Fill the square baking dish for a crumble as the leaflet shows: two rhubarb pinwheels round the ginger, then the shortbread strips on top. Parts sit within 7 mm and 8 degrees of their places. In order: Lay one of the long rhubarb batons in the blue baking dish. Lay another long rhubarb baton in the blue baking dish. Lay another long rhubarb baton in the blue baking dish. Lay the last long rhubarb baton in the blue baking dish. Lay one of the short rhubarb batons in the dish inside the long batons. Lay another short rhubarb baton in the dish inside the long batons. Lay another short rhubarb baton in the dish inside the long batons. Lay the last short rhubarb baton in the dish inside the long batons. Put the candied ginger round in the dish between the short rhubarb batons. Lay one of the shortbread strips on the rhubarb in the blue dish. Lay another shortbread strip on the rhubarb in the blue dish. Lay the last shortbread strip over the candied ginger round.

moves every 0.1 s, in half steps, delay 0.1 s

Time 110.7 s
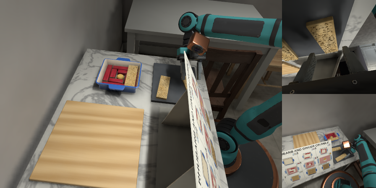C544 R564640420507573432599500510056

hold
R502508493
R503516487500502500500
R504522483
R504522483
R502520485
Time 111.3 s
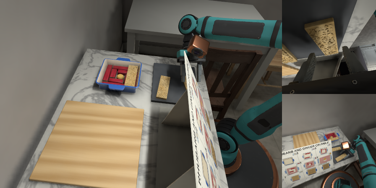C544 R564642419507573432600500510056

R503516487
R502510491
hold
hold
R502498500500500500480
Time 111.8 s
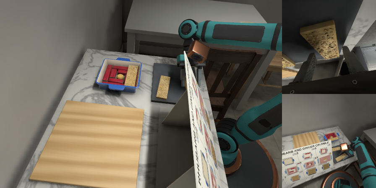C544 R564645416507573432600500510056

R502498500
hold
hold
R502496500
R502484500500500500493
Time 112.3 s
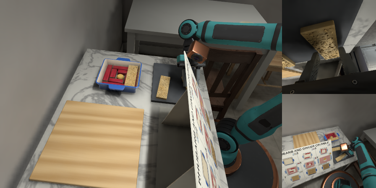C544 R564645416507573432600500510042

R500466500500500500504
R494446501
R484432502
R454430505500502502500
R422440509499504504500
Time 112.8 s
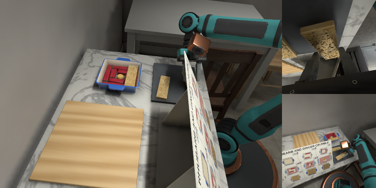C544 R563637417507573432600500510041

R392458515498506507500
R376476518498508509500
R370488516499508511500
R368494517499510511500
R365498517499510511500
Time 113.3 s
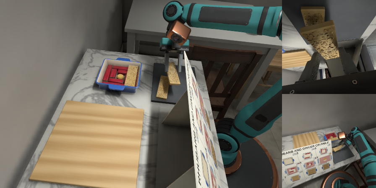C544 R539630420501573432600504506041

R365498517499510511500
R365500517499510511500
R364498517499510511500
R366498516500510511500
R365498517500510511500
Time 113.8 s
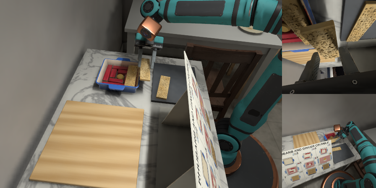C544 R511630423492573432599510499041

R368500515500508511500
R373502518500508511500
R384508514499508509500
R401512513501506508500
R427520509501504506500
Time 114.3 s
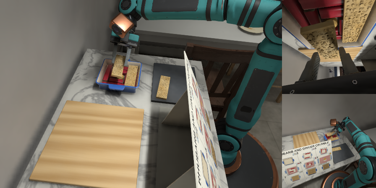C544 R485631426484572433598516494041

R452524507
R477520502
R489512501501502502500
hold
hold
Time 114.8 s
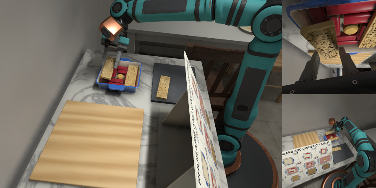C544 R476635428481572433598519492041

hold
R504508498
R503520496498500501500
R503526496
R502526499
R502520499
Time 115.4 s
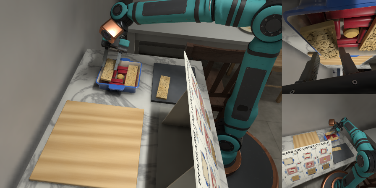C544 R476638427481572433598519492041

R502516499500500500510
R502510499500500500504
hold
hold
hold
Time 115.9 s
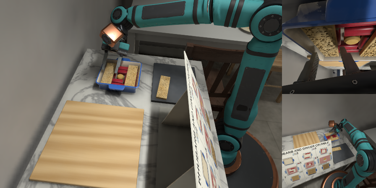C544 R476641428481571433598519492045

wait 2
R502482499
R505464497
R522446496
R546440493501502497500
R580448490500504496500
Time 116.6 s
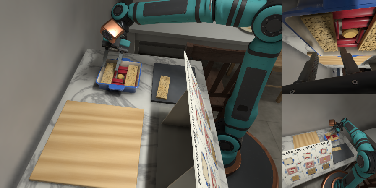C544 R478636427481572433598519492045

R609462486498506492511
R631478484497506490500
R639488482498508487500
R642494482498508488500
R643498482497508486500
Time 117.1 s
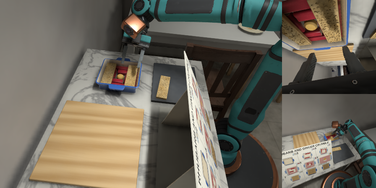C544 R501630425482572433598513487056

R643504482497508486500
R639510481498508485500
R622524480499506487500
R601536477498504489500
R565548480
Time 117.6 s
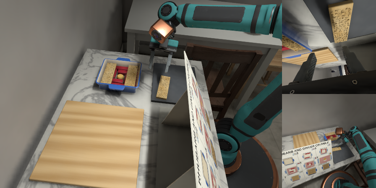C544 R529632421484572432598504481056

R537548484499502494500
R517534490
hold
R503504498
hold
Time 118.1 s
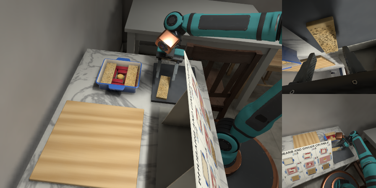C544 R536640418486572432598500480056

hold
R500508493
R500516486
R499522479
R499522479
R499520484
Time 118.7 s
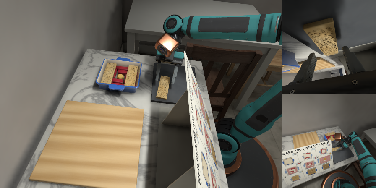C544 R535643416486572432598500480056

R499516487
hold
hold
R502500499
R502500499500500500480
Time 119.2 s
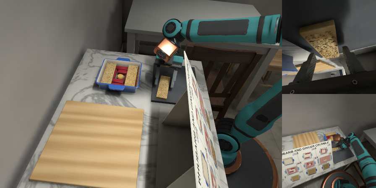C544 R535645414486572432598500480056

hold
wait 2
R502496499500500500493
R502484499500500500504
R500470500
R498450501
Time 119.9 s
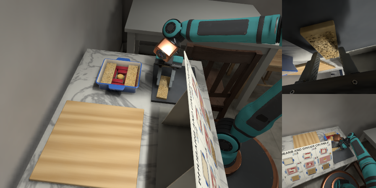C544 R535645414486572432598500480041

R490436504
R464432510500498500500
R436438518500494500500
R408456526500492500500
R394472529498492501500
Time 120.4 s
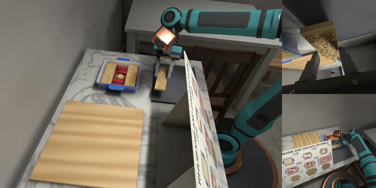C544 R530633415487572432598500481041

R385486532499492503500
R382492532499492503500
R383498532499492503500
R387502531500492500500
R399510527500492500500
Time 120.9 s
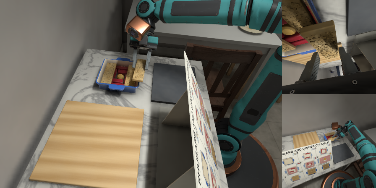C544 R506630422491572431599500487041

R414516521
R438524514499496503500
R460526508
R482522504500498500500
R494510501
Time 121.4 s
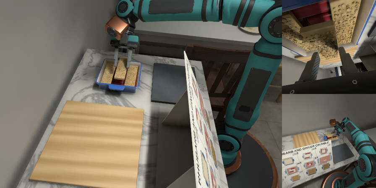C544 R489634426494572431600500492041

hold
hold
hold
R502508499
R501518497
R501522497499500503500
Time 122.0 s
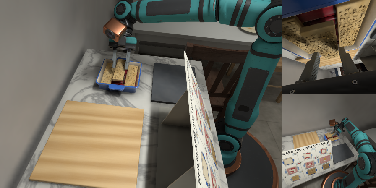C544 R488636427495572431600500492041

R501522497
R502516499
R502512499500500500510
R502508499500500500504
hold
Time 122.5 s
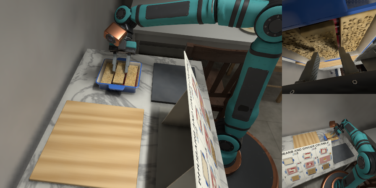C544 R488640426494572431600501492049

R502500499
hold
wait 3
R502484499
R502468499
R502444504
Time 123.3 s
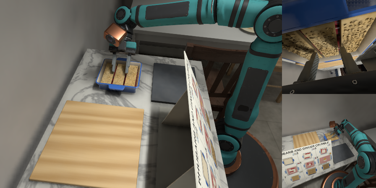C544 R488640427494572431600501492045

R502428510500500500540
R504414527500500500540
R505408544499500498540
R506412557499500498537
R507422558
